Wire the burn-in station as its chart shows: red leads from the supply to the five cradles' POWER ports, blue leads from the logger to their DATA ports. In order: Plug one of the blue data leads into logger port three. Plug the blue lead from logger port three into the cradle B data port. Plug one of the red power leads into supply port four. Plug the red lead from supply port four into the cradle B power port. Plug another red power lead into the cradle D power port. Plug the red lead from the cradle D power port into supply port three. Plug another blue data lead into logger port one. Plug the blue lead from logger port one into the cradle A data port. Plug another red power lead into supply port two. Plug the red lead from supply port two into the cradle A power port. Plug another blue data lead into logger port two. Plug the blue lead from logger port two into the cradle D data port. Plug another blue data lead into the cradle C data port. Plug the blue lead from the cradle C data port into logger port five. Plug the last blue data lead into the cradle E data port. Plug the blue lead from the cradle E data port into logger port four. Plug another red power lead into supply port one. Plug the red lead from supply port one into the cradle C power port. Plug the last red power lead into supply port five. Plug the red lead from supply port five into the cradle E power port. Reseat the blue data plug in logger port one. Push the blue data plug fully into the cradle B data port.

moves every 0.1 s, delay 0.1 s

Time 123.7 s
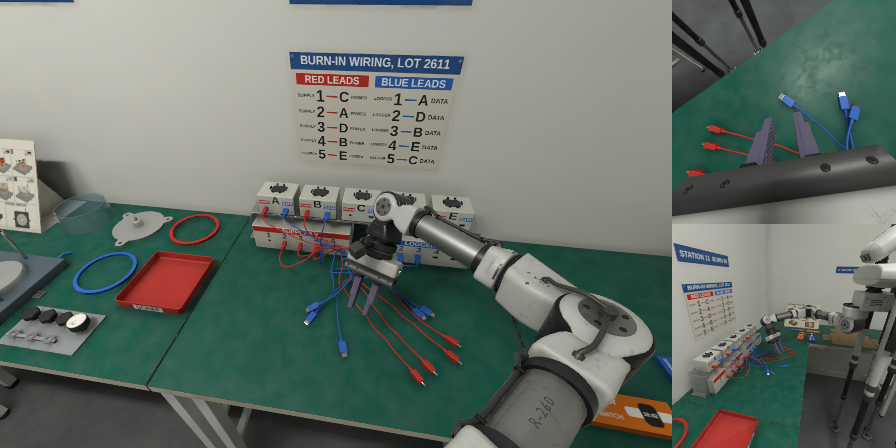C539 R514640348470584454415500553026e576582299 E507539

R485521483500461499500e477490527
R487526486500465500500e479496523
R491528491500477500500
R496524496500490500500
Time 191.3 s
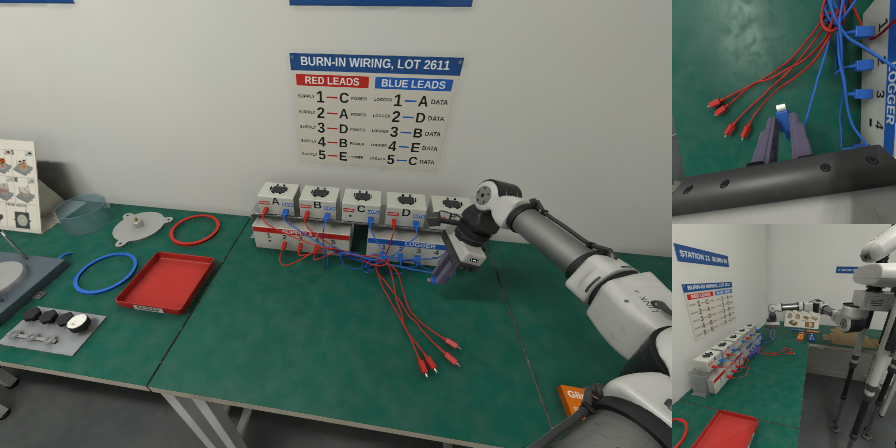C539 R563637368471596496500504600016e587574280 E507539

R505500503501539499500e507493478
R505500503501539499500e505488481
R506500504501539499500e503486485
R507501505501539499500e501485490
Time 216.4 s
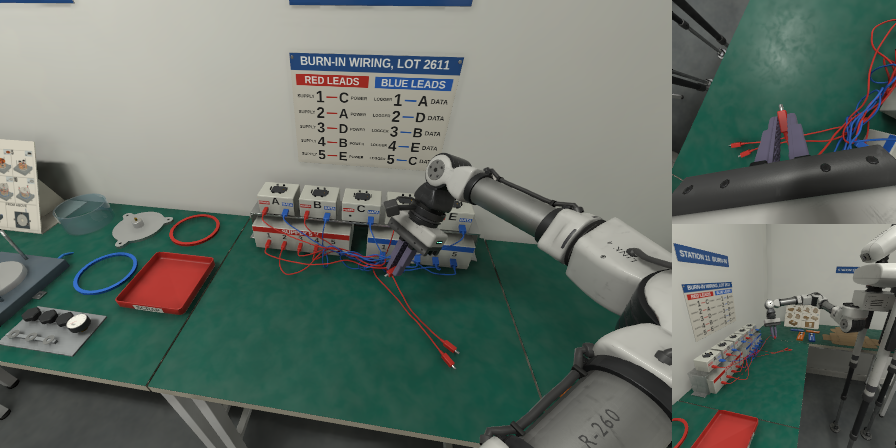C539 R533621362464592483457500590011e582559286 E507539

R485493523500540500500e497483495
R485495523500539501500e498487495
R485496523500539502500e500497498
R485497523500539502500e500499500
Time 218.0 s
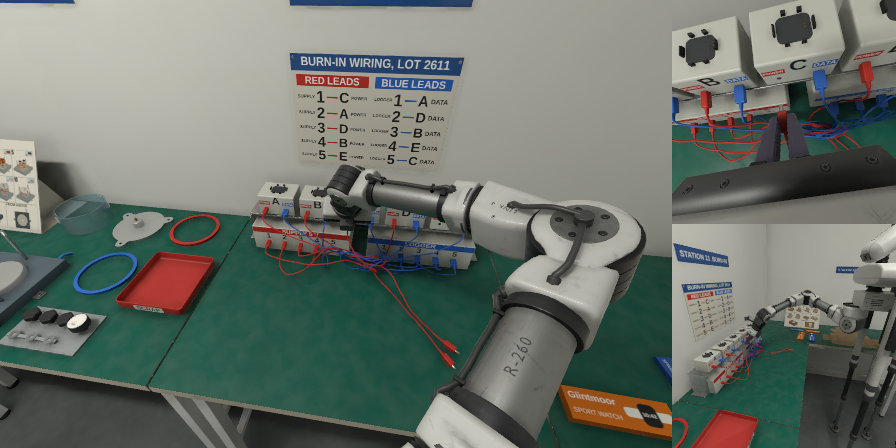C539 R511626406507584553599500488011e564556308 E507539

R503508512e496507506
hold
R501500500
hold
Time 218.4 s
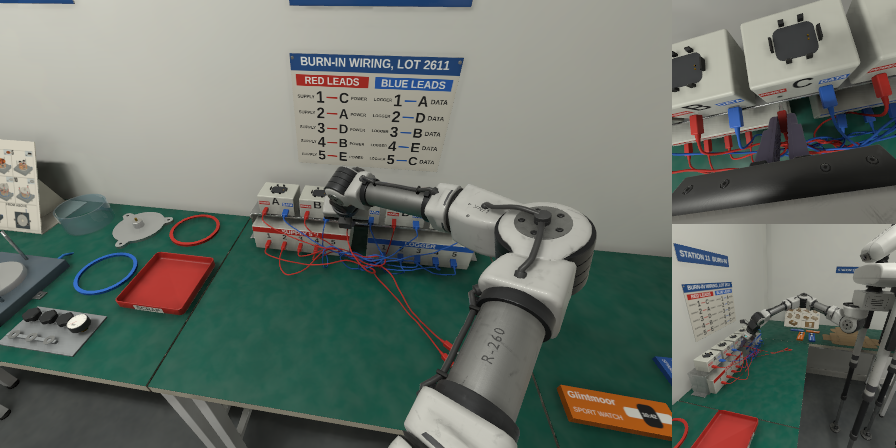C539 R511630413508584554599500485011e561559313 E507539

hold
R501500504500501500500
R502500508
R502501511
R502501511
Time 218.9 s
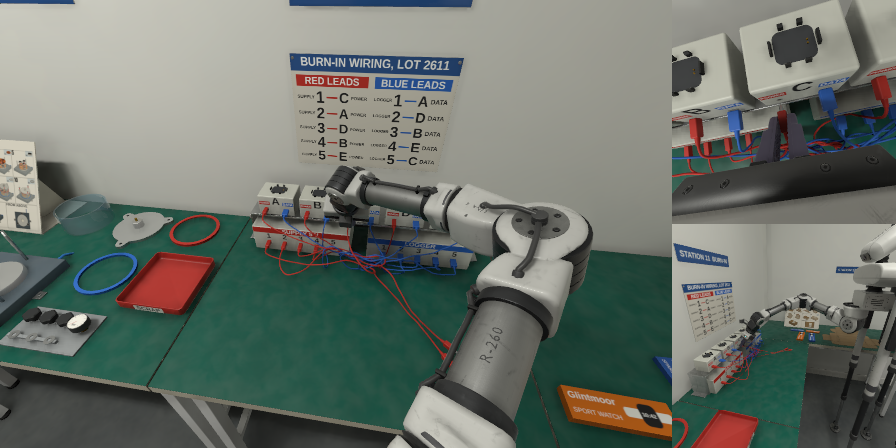C539 R512630415509584554599500484011e560560313 E507539

R502501511
R502501512
R502502511
hold
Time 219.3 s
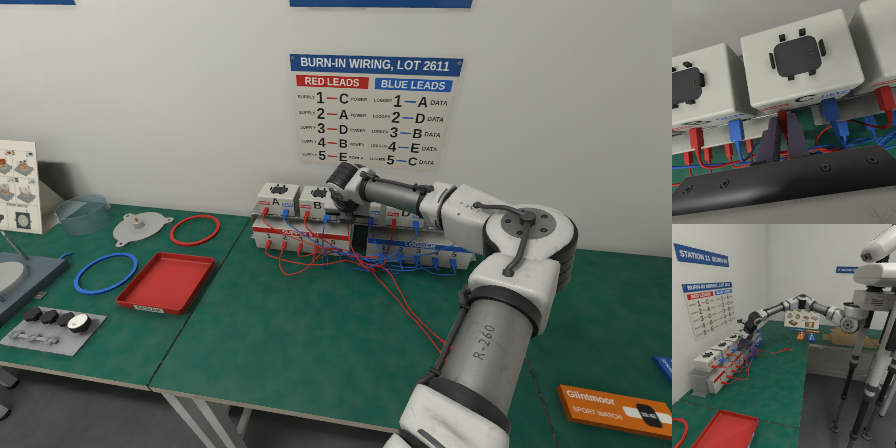C539 R512630418509584553599500484011e559562316 E507539

hold
R501501503
R500501499
R500501498
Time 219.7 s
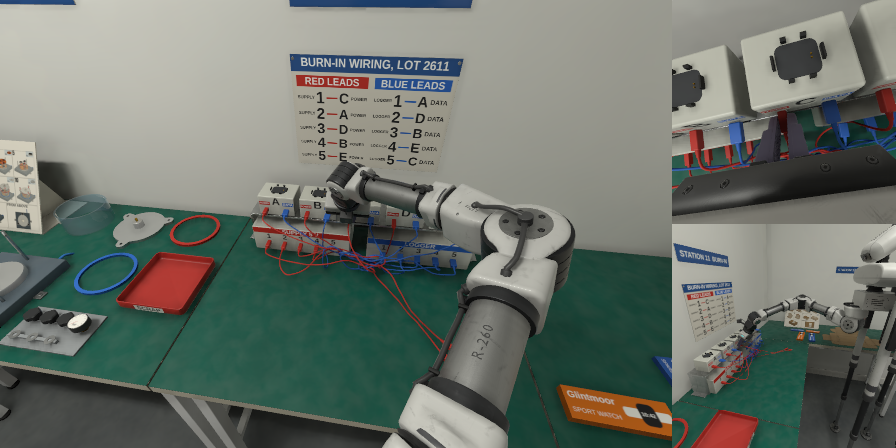C539 R513630418509584553599500484011e559562316 E507539

hold
hold
R500501498500500501514
hold
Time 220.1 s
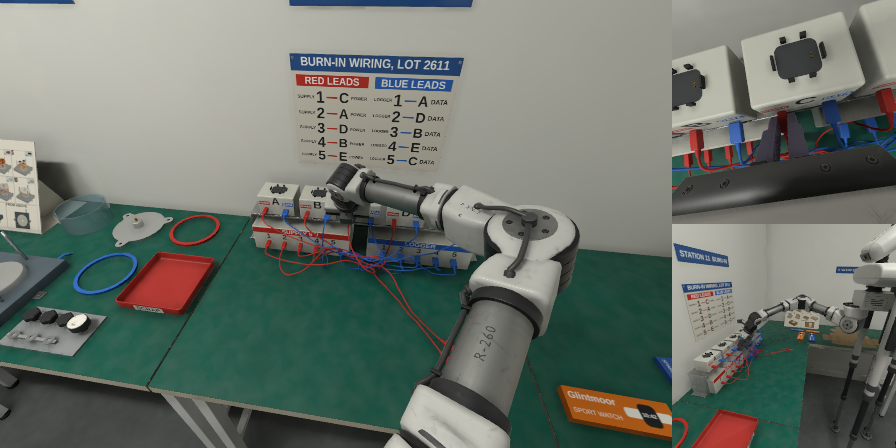C539 R512630418509584554599500484011e559562315 E507539

R500500498499500500500
hold
hold
hold
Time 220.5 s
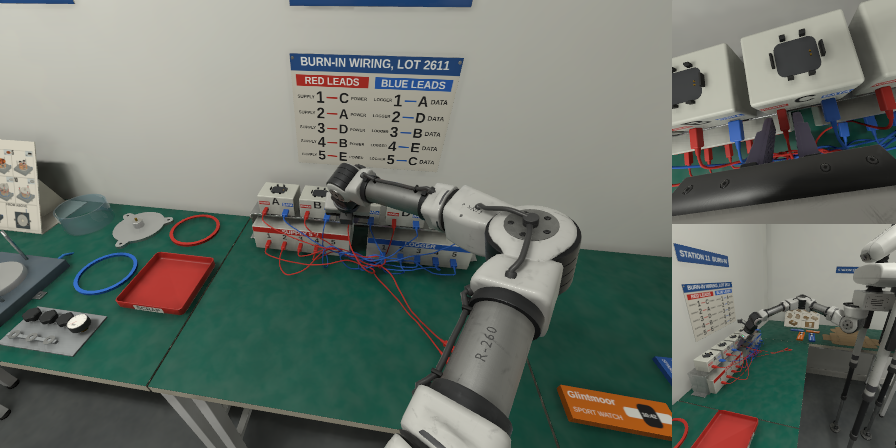C539 R512630417509584554599500484025e559562315 E507539

R499497494e501493497
R498492484e506487491
R498486470500502500500e512483484
R500484457500507499500
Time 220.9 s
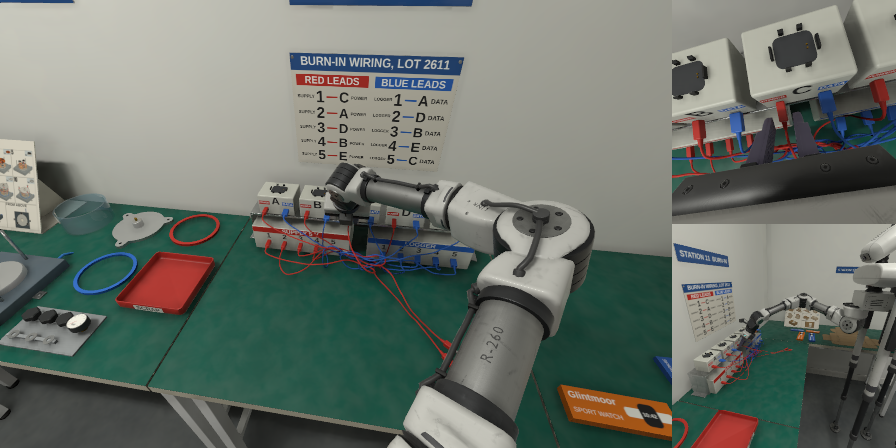C539 R512628413509584554599500484025e560559313 E507539

R509489450499516498500e517490480
R520497447499527498500
R528505449498536498500
R531508453497540497500e502500498
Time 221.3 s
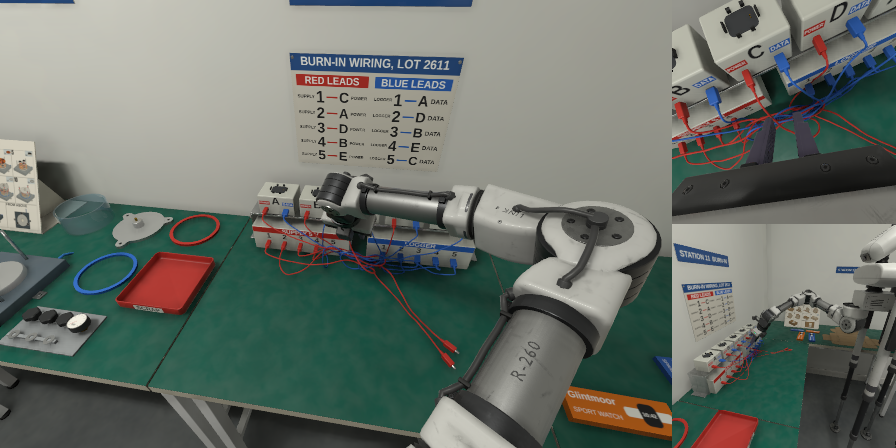C539 R516624395521584550593498463025e567554305 E507539

R533511456496541497500e503512502
R533513458496541497500
R534514459496541498500e502508501
R533513459496541498500e502501498
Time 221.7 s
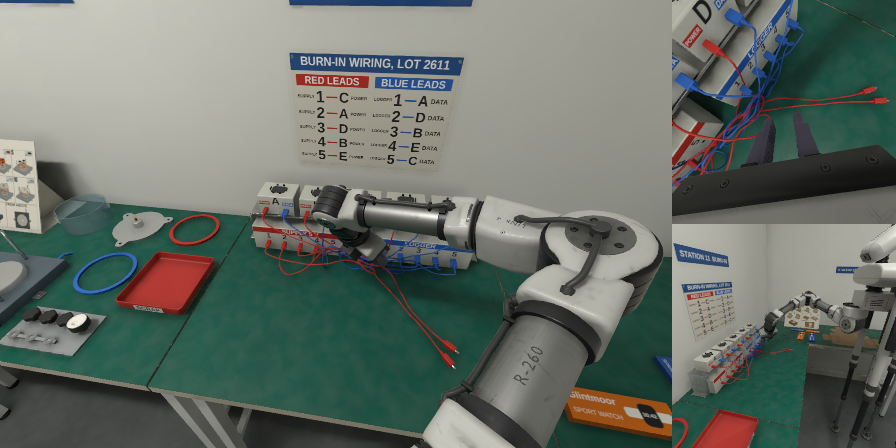C539 R529628376547584527558493419025e568556304 E507539

R533513459496541498500e506504495
R533513460496541499500e510509492
R533514460495540500500e510502489
R532514460495540501500e511497485
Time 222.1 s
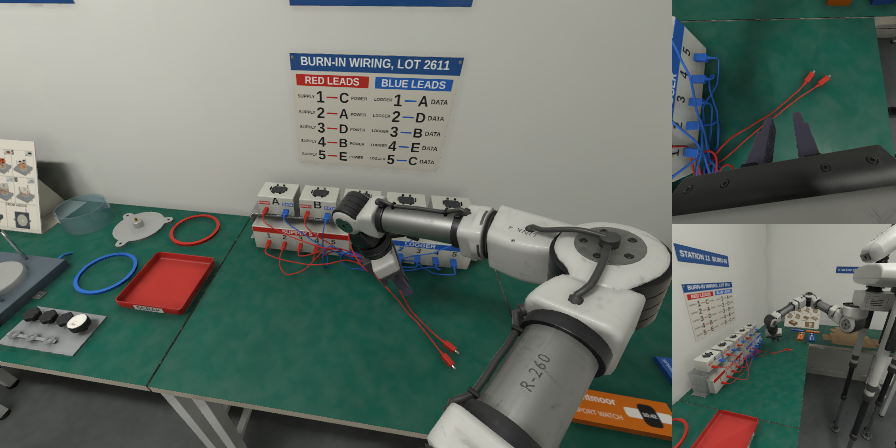C539 R544634357554583487495488401025e571558302 E507539

R531514461496540501500e515500480
R531517461497540502500e517504477
R530523463497538502500e519510475
R527529466497535502500e516510478
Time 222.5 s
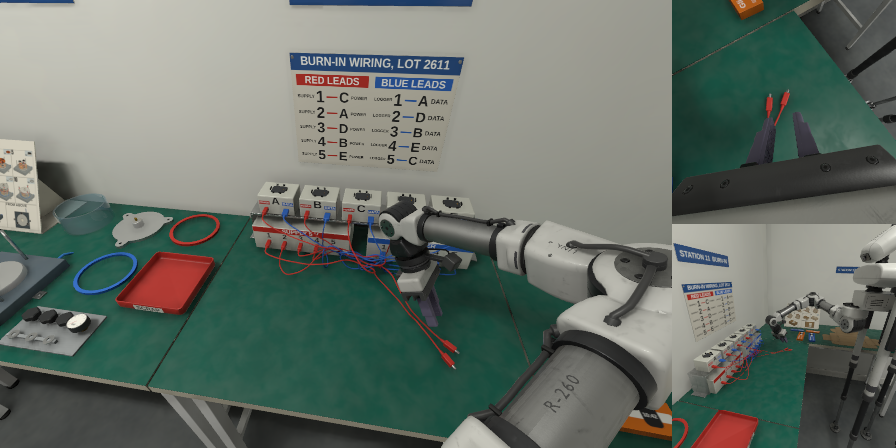C539 R557641340534583456442482421025e577558294 E507539

R520531474498526502500e510507486
R511528487499514501500e504507496
R503520496
hold
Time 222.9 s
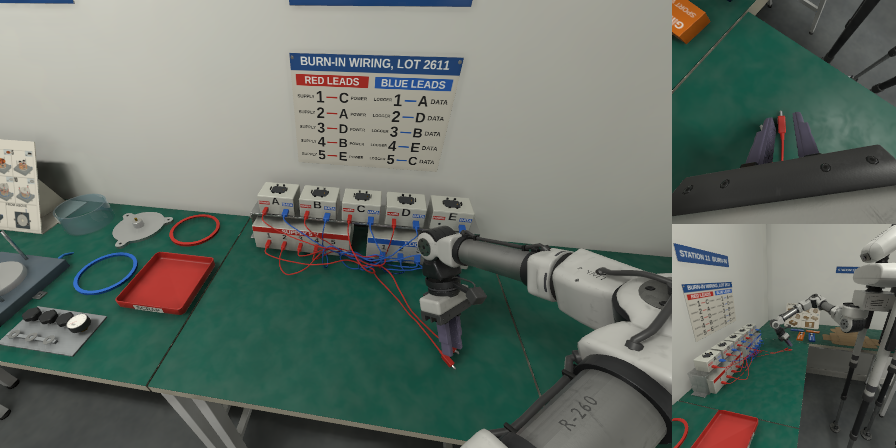C539 R564652331517582446420479443025e582562288 E507539

R500502500500500500500
hold
hold
R501509502500501500500
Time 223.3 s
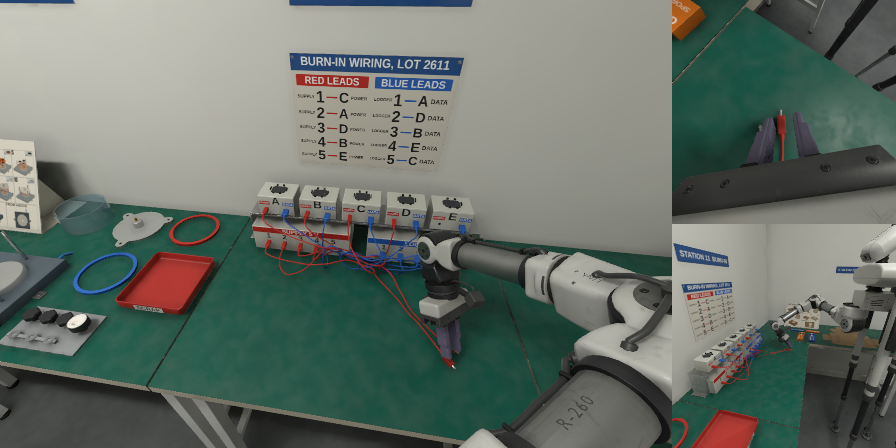C539 R564654331517582445420479444025e582564288 E507539

R501517502
R500520501500501500500
R499516500
R499509499
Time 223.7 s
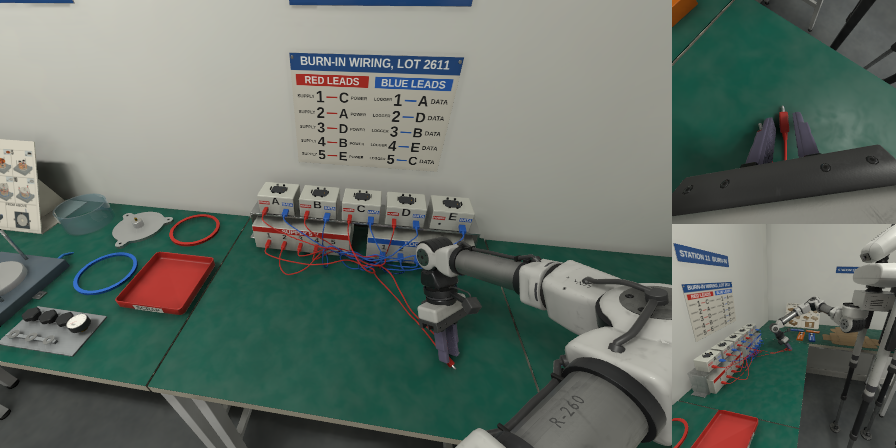C539 R565661331516582445419479445025e582568289 E507539

hold
hold
R500503500500500500475
hold
hold
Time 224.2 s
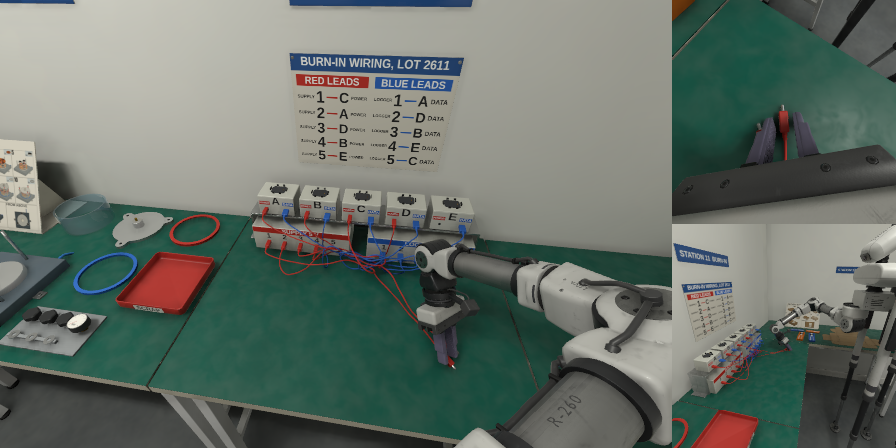C539 R565661331517582445419480445025e582569290 E507539

hold
hold
hold
hold
hold
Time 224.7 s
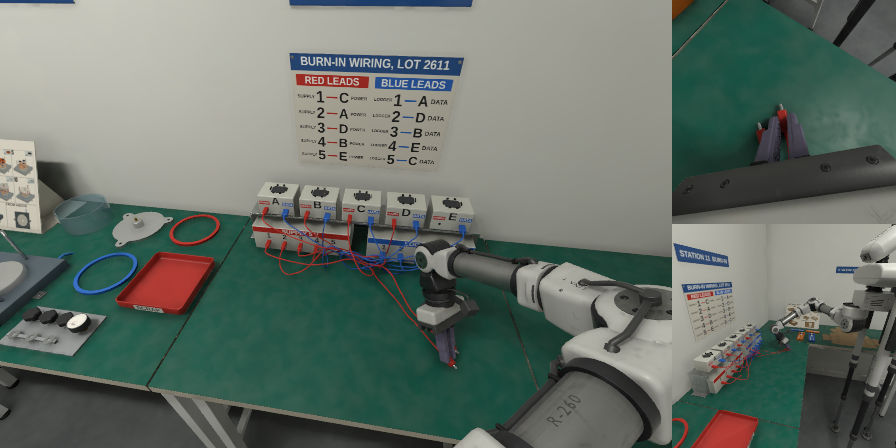C539 R565662331517582445419480445011e582569290 E507539

R499488498
R498474498500499501500
R494458500501494500500e497471495
R488453505501488499500e492466500
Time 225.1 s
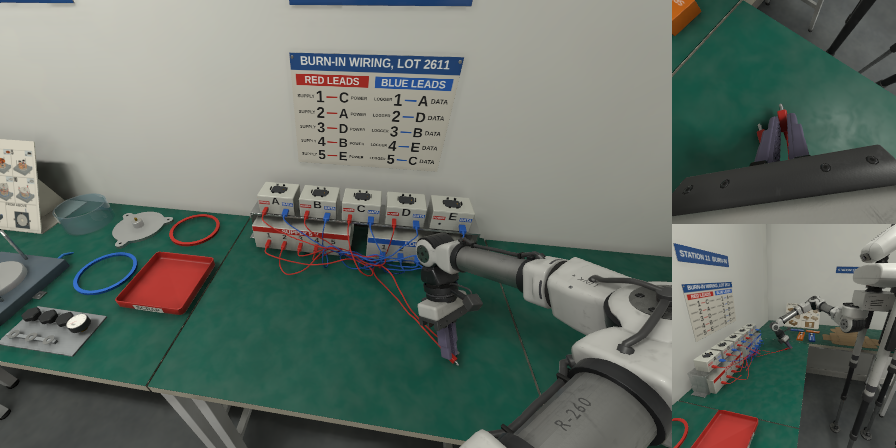C539 R564655331517582446420479444011e582566288 E507539

R476461514501476498500e485471512
R467475522502466498500e480480522
R462486527503461498500e478486526
R462493529503461498500e478491526
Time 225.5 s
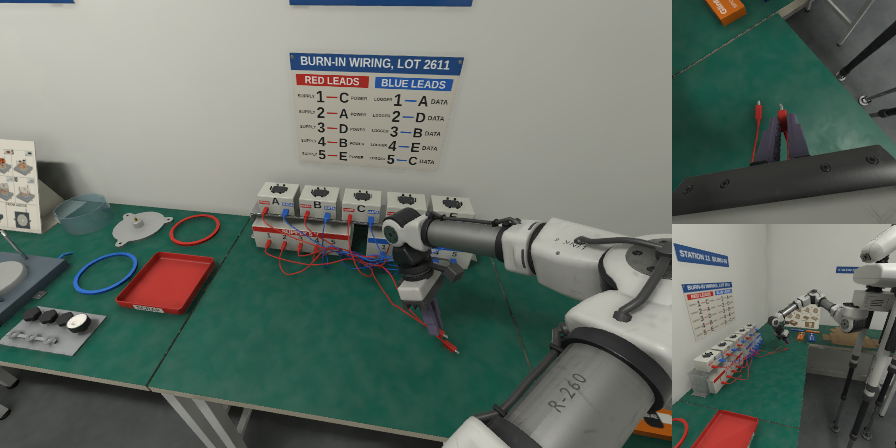C539 R553640338538583459447483417011e577554292 E507539

R462498529503461499500e479496525
R462501529504461500500e481496521
R461502529504460501500e486502517
R461502529504460501500e493512513
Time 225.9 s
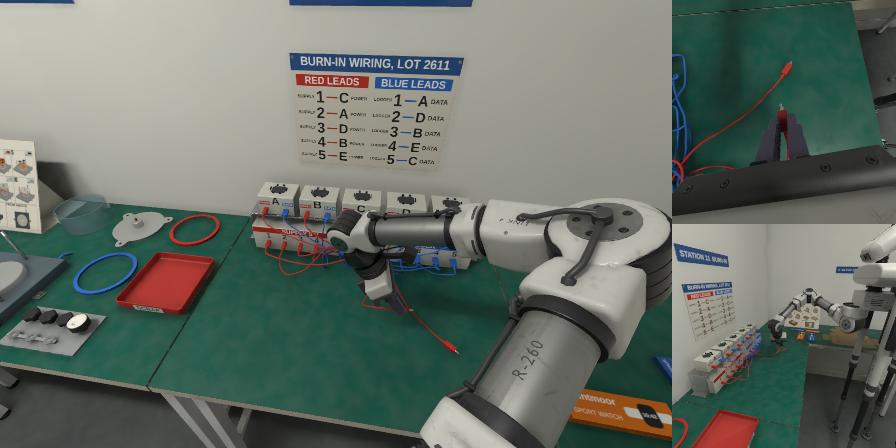C539 R539639349553583485493487401011e568551302 E507539

R461502529504461501500
R462502529504461502500
R461502529503461502500e494500506
R461503529503461503500e495499504
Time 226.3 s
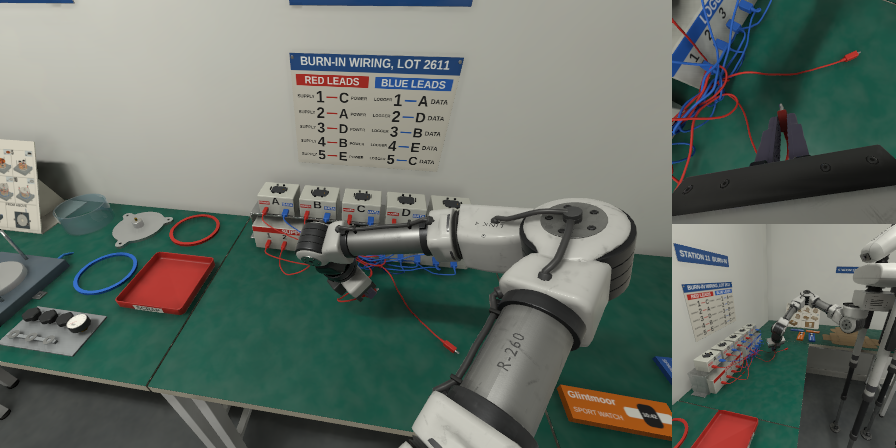C539 R521640363548584524555493417011e565554307 E507539

R461504531503460503500e498501502
R461505532502460504500e501506501
R462509535502463504500e500511504
R467513539501467503500e499516507
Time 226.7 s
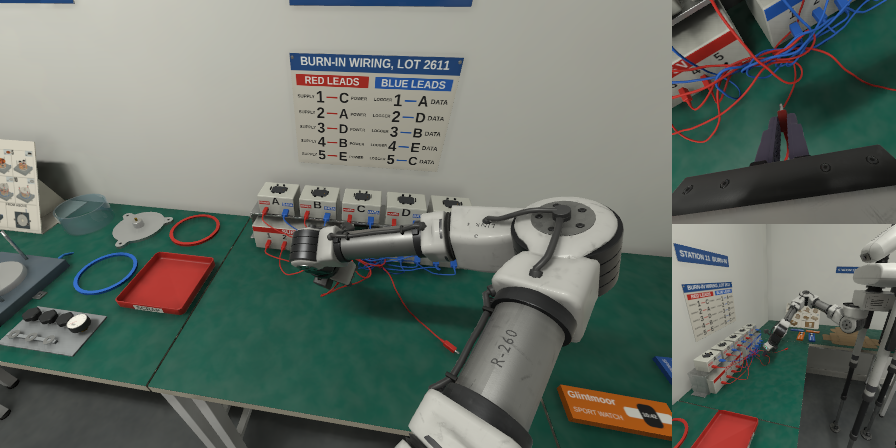C539 R504642376523585548592497461011e563555309 E507539

R480519540501479502500e495520511
R494523538e491521514
R502520533500499501500e490518513
R505514529e491512510
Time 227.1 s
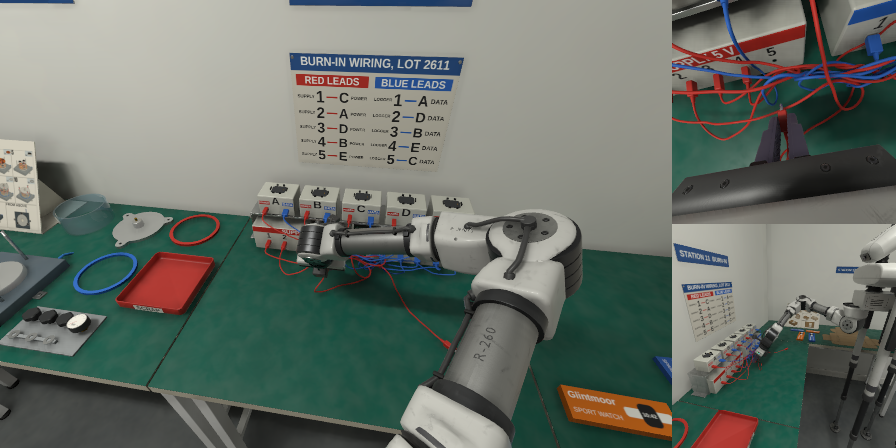C539 R497650392508585553599500485011e561563314 E507539

R506510526
R504507524
R504505521
R503503518
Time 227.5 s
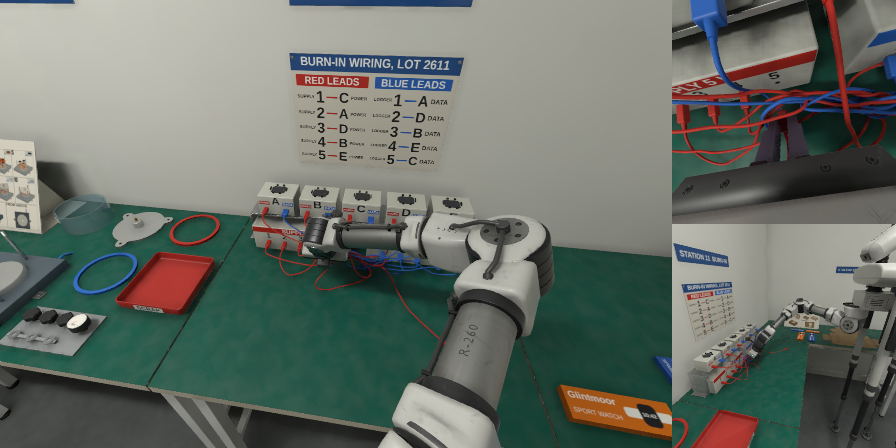C539 R498654401508585552599500485011e557568318 E507539

R502501511
hold
hold
hold
R502501505
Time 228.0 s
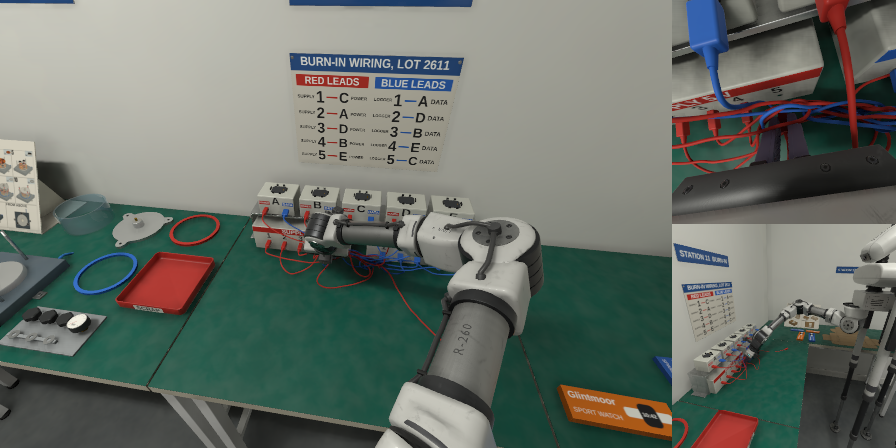C539 R499655406508585553599500485011e555570319 E507539

R503501509
R502501511e495499503
R501501512
R502500512
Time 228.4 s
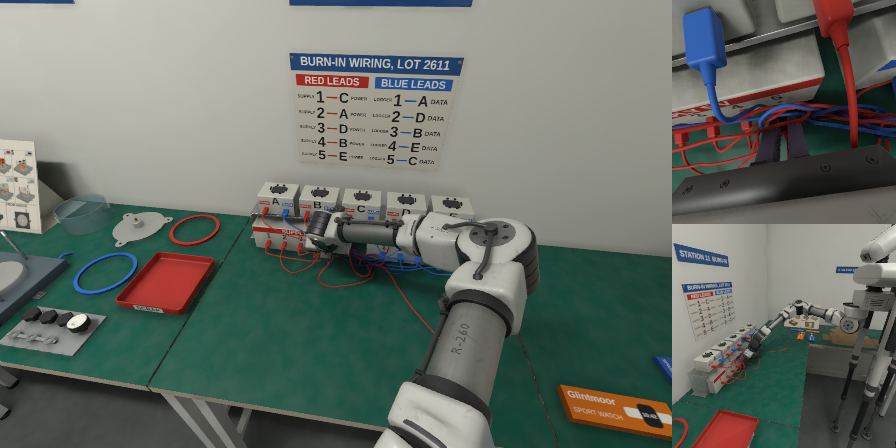C539 R500655409508585552599500485011e554570320 E507539

R502502512
R502502511
hold
hold
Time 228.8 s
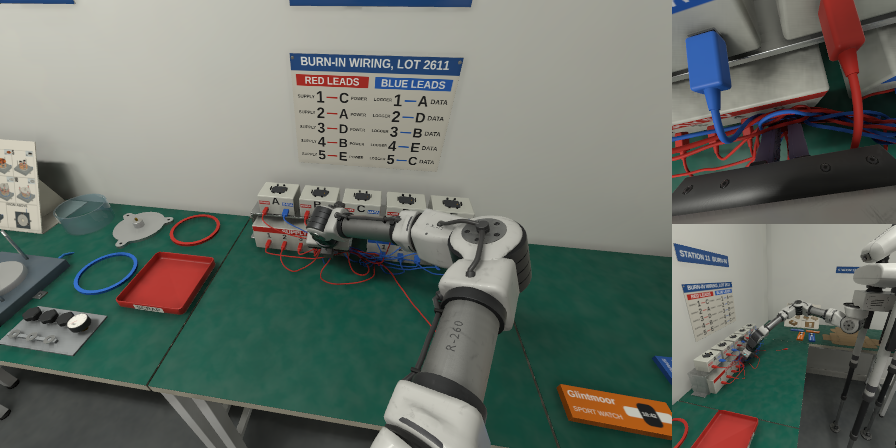C539 R500655412508585552599500485011e553570321 E507539

R501501503
R500501499
R500501498
hold
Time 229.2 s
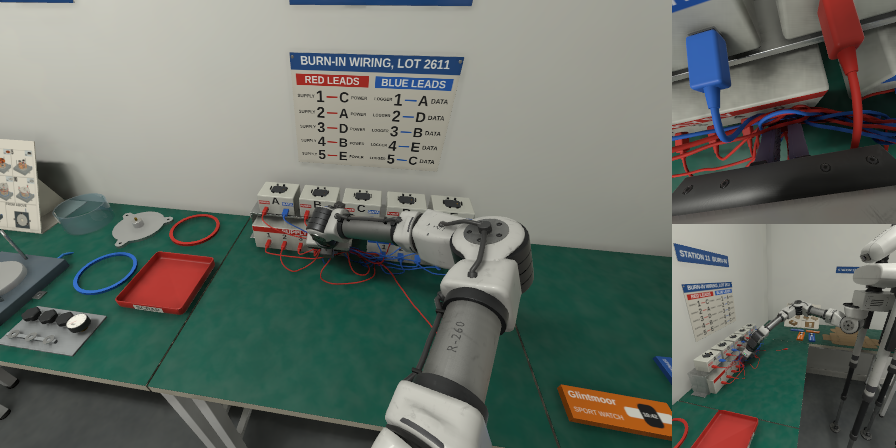C539 R500654412508585552599500485011e553570321 E507539

R500501499500500500500
hold
hold
R500501499499500500514
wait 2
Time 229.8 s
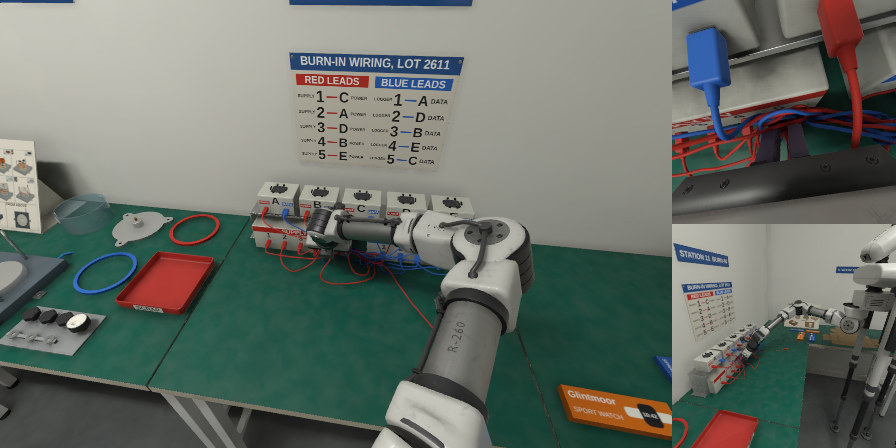C539 R500655412508584553599500485011e553570321 E507539

hold
hold
hold
R500498499
